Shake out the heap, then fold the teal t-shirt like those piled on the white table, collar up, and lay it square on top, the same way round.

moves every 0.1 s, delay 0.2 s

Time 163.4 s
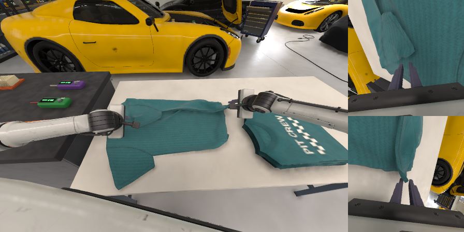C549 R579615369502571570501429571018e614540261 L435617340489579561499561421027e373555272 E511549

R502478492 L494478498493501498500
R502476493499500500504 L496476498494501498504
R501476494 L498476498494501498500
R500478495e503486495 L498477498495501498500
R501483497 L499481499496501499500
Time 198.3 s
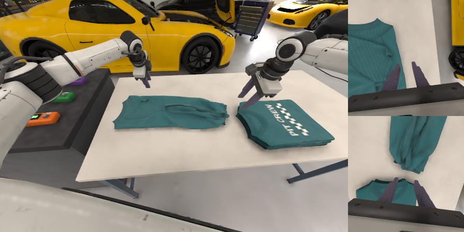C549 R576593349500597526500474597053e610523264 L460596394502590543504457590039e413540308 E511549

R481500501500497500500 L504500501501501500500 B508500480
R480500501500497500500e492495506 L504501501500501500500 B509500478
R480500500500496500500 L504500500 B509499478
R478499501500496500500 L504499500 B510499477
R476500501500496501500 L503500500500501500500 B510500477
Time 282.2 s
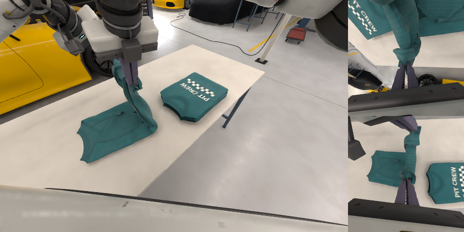C552 R462556325476593529584505555004e551503287 L435556368512577563419544462008e377535278 E506552

hold
R501500500 L501500501
B500500502
R501500500 L502500501 B500500503
R501500500500501500500 L502499501 B500500505
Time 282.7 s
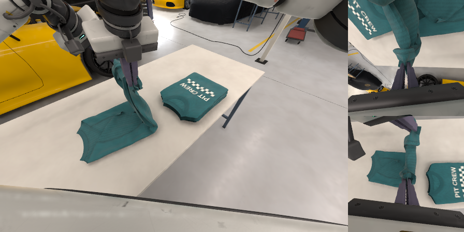C552 R463557325476593529584505555004e551503287 L435556368512577563419544462008e377535278 E506552

R503500501 L504499501 B500500506
R504500501500501500500 L505500501500501500500 B500500507
R505500501500501500500 L507500502500502501500 B500500508
R506500502500502500500 L508500503 B500500510
R507500502 L509500504501502500500 B500500511
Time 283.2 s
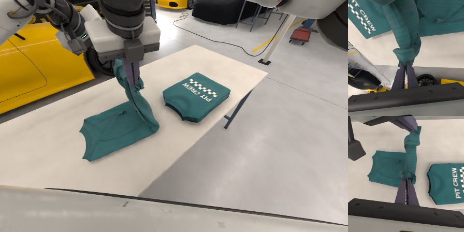C552 R464557326476593530584505553004e553503288 L437556368512577562418543463008e379535280 E506552

R508500502500502500500 L510500504 B500500512
R508499502500502500500 L512500504500502500500 B500500513
R510499502500502500500 L513500504500503500500 B500500514
R511500502500503500500 L515500504500503500500 B500500515
R511500502500503500500 L516500505500503500500 B500500517
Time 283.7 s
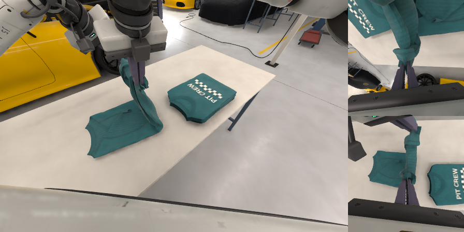C552 R469556327477592530586505550004e556503288 L443556371515577562416543466008e382535283 E506552

R512500503500503500500 L517499505500503500500 B500500518
R513500503500503500500e509496498 L518500505500503500500 B500500518
R515500502500504499500 L520500505501503500500 B500500519
R516500502500504500500 L521500506501504500500 B500500520
R516500502499504500500 L521500505500504500500 B500500521
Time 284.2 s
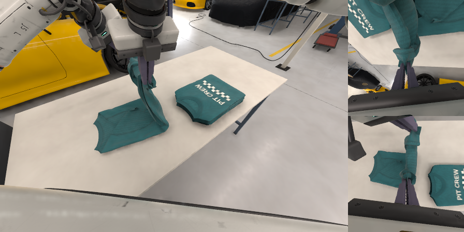C552 R476556328479592532589504545004e562501287 L453556373518577561415543471008e388535288 E506552

R516500503499504500500 L523500505500504499500e513496510 B500500521
R517500502500504500500 L524500505500504499500 B500500522
R518500501500504500500 L524499505500504500500 B500500523
R518499501500504500500 L526499504501505500500 B500500524
R518500501500504499500 L526500504501505500500 B500500524
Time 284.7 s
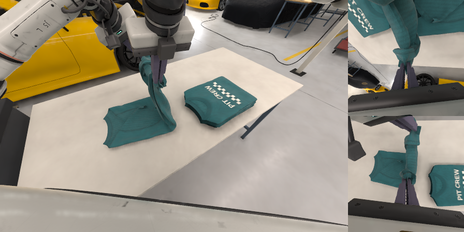C552 R485556329482593533592505538004e569501286 L466556376523577559413543477008e396534294 E506552

R519500501500505499500 L527500504500505500500 B500500524
R520500501500505500500e516497494 L528499503500505500500 B500500524
R521500500500505500500 L529500502500505500500 B500500524
R521500500500505500500 L528500502500505500500 B500500524
R520500500500505500500 L528500502501505500500 B500500525
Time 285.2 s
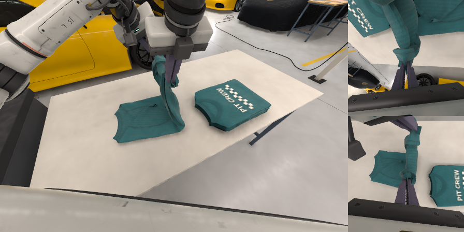C552 R495556330485593535595505529004e577500284 L481556378528577557411543486008e405533299 E506552

R520500499500505500500 L529500501501504500500 B500500525
R520499498500505500500 L529500501500504500500 B500500525
R521499498499505500500 L529499500500505500500 B500500524
R521500498499505500500 L529499500500506499500 B500500524
R520501497500505500500 L529500499500505499500 B500500524
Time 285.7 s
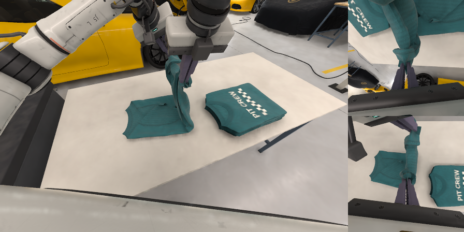C552 R507556329488593536598505520004e585501281 L496556379533577554410543494008e416532303 E506552

R520500497500505499500e514497492 L528500499501505500500 B500500524
R520500497500504499500e514497491 L528500498501505500500 B500500523
R519500497500504500500 L527500497500505500500 B500500523
R519500496500505500500 L528500497500504500500 B500500522
R519499496500505500500 L527499497500504500500 B500500522
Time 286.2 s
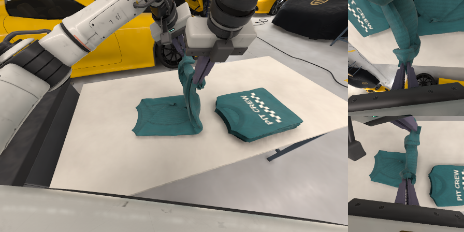C552 R517556328491593537599505512004e593501276 L512556378538577551410543502008e427531305 E506552

R519500496500505500500 L526499496500505500500 B500500521
R517500496499504500500 L525500496501505500500 B500500520
R517500496500504500500 L524500496501504499500 B500500519
R517500495500504500500 L523500496500504499500 B500500518
R516500495500504500500 L523499495500504500500 B500500517
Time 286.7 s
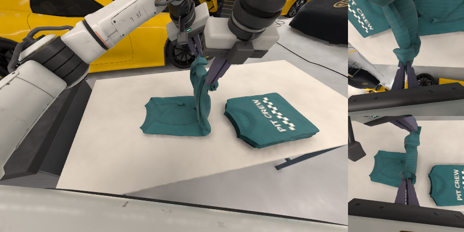C552 R527556326494593537600505503004e600502272 L526556376542577548410543510008e438530305 E506552

R514500495500504500500 L522499495500504500500 B500500517
R513500495500504500500 L520500495500503500500 B500500516
R512500495499503499500e508498492 L518500495500503500500 B500500514
R513500496499503499500e508498492 L517500495501503500500 B500500513
R512500496500503500500 L517500495501503500500 B500500512
